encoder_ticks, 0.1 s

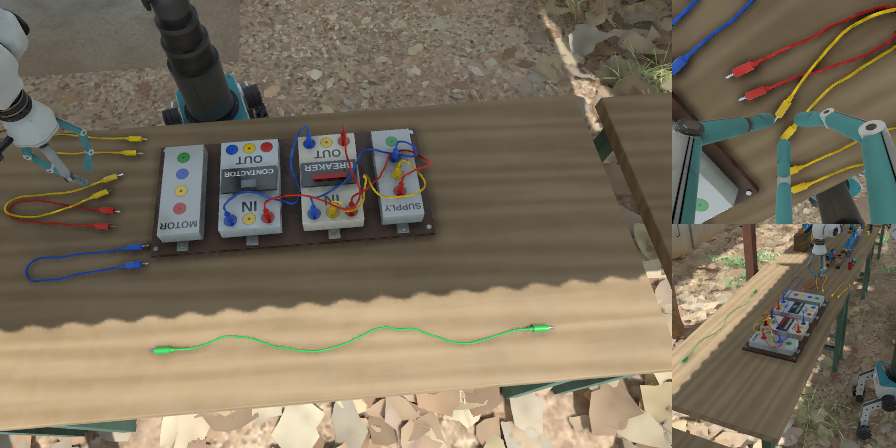R joints 127 54 -123 116 104 -77 -136, 549 -272 91, -1 1 -100, -98 -19 1, 25, tips 0 -19 199, 17 10 199, -17 10 200. Torso joints 278. Base. Camera 1206 56 876, -42 14 -90, 35 94 -2
3494,2666,652,3372,3227,1173,503,25,0,-19,199,17,10,199,-17,10,200,278,0,0,2048

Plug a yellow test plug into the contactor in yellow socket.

3461,2671,627,3354,3188,1208,503,25,0,-19,199,18,10,199,-17,10,199,278,0,0,2048
